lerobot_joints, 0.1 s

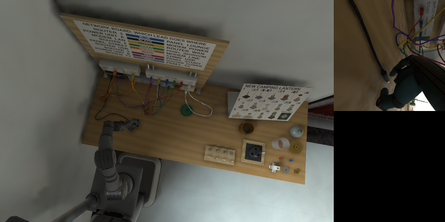R joints -12 35 12 116 108 -62 -84, 431 2 11, -29 -50 -81, 86 -51 1, 19, tips 14 18 90, 14 61 92, 5 37 63. Torso joints 504. Base. Camera 322 -216 1356, 19 2 -98, 18 -98 1
{"j1.pos": -11.9, "j2.pos": 34.6, "j3.pos": 12.3, "j4.pos": 116.2, "j5.pos": 108.2, "j6.pos": -61.6, "j7.pos": -83.8, "grip.pos": 23, "thumb_x.pos": 13.5, "thumb_y.pos": 17.5, "thumb_z.pos": 90.2, "index_x.pos": 13.7, "index_y.pos": 61.0, "index_z.pos": 91.6, "middle_x.pos": 5.4, "middle_y.pos": 37.1, "middle_z.pos": 62.8, "t1.pos": 504.0, "forward.pos": 0.0, "left.pos": 0.0, "turn_left.pos": 0.0}

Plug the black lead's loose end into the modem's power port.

{"j1.pos": -11.7, "j2.pos": 31.8, "j3.pos": 13.7, "j4.pos": 114.7, "j5.pos": 111.3, "j6.pos": -63.9, "j7.pos": -88.1, "grip.pos": 23, "thumb_x.pos": 13.6, "thumb_y.pos": 17.7, "thumb_z.pos": 90.3, "index_x.pos": 13.1, "index_y.pos": 61.5, "index_z.pos": 91.6, "middle_x.pos": 5.3, "middle_y.pos": 37.8, "middle_z.pos": 62.7, "t1.pos": 503.9, "forward.pos": 0.0, "left.pos": 0.0, "turn_left.pos": 0.0}
